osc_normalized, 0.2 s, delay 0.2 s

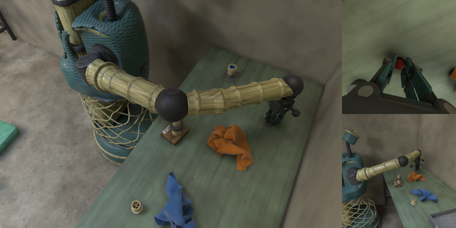R 892 1 29, 0 1 -100, -65 -76 -1, 22. Base. Camera 810 -811 1003, -29 51 -81, 88 48 -1

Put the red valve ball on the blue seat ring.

[-0.098, 0.066, 0.176, 0.000, 0.000, 0.000, 1.00, 0.000, 0.000, 0.000]
